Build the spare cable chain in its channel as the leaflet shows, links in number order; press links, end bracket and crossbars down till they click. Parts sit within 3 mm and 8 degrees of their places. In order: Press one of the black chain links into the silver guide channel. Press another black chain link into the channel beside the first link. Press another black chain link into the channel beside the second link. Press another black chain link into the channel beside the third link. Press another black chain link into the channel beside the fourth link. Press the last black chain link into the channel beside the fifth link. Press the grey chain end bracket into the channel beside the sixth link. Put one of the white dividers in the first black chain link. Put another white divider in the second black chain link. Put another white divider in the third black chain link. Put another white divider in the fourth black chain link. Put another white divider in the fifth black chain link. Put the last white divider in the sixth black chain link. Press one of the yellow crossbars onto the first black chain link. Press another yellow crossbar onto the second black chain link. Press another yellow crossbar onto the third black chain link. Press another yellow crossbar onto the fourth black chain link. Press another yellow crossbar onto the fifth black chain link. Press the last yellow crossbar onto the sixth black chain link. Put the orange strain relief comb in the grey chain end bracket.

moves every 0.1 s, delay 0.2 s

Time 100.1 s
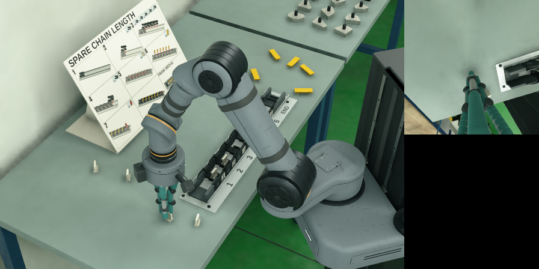C542 R480807527499600499510501600006e512686512

R500488500500501500500
R501476502500503500500
R507464510500510499500
R515459519500517499500
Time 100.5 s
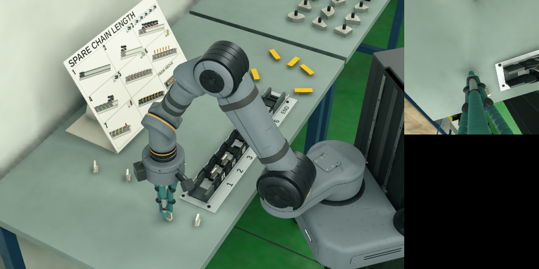C542 R480805527499600499510501599005e514685512

R524467531499522499500
R531479539499526499500
R534489544499529499500
R535494546500531499500
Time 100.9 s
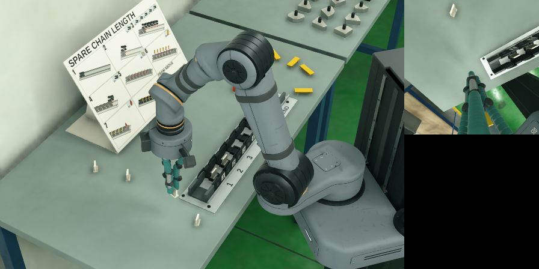C542 R486789535499600500533501595005e525678511

R536498546500531498500
R536501546500532498500
R535504546500531499500
R535505546500531499500
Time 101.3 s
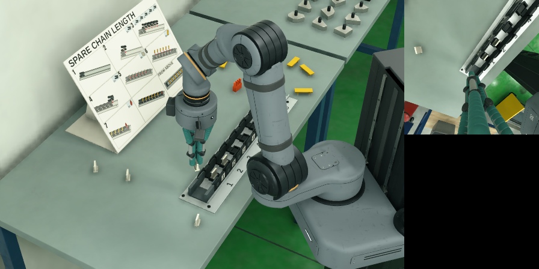C542 R501786554499600499571502571005e531676519

R536507546500529499500
R535511545501527499500
R532519541501524499500e504512537
R527525535501520499500e504515536
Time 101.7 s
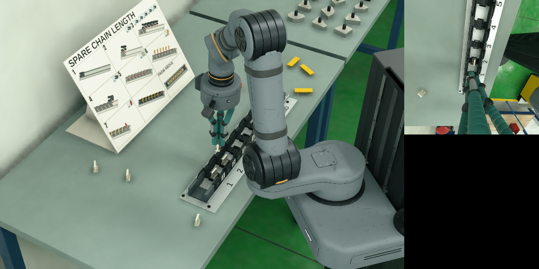C542 R516788574499600498595502531005e533678532

R515526520501512499500e501513527
R505524507e499510516
R500516500501501500500e498506507
R499507499
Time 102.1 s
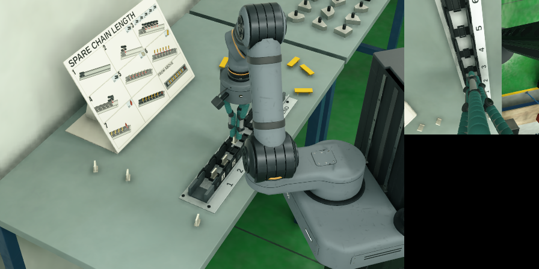C542 R527798589499600498600501502005e535683548

hold
hold
hold
R499502500501499500500
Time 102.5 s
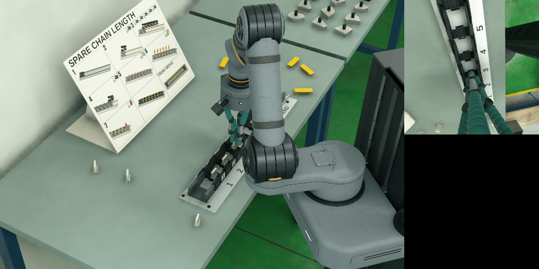C542 R527802589499600499600501501005e534685550

R499504500501498500500
R499506500
R500506500
R500506500
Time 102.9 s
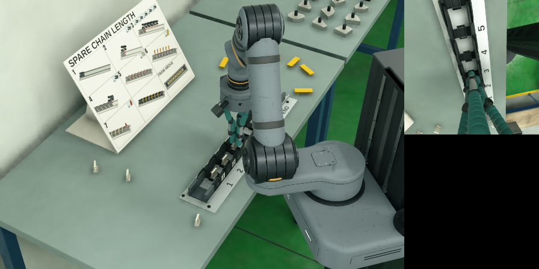C542 R527803589499600500600501503005e534685551

R500505499
R500505499
R500506499
hold
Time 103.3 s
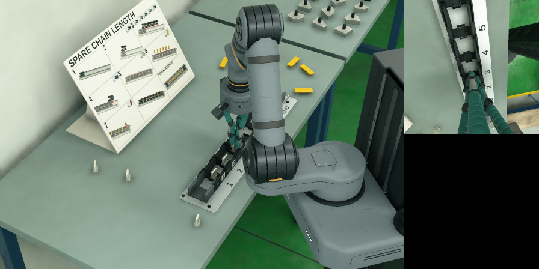C542 R527805589499600500600501503005e534686552

R500501500
hold
hold
R500501500500500500510
R500501500500500500505
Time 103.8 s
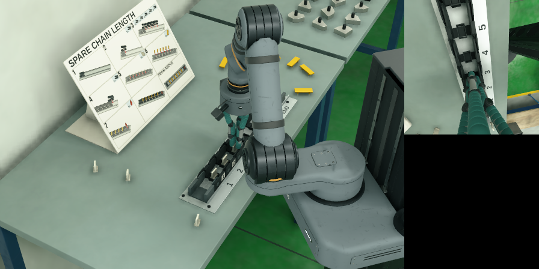C542 R527806589499600500600501503005e534686552

hold
hold
R500492500
R499479500
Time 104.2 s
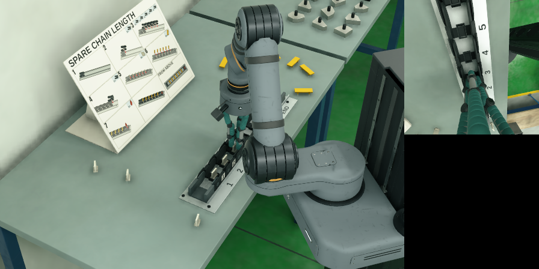C542 R527806589499600500600501503011e534687552

R495471490500498500509
R488470471500496500500
R482477455500495500500
R478489446499494499500
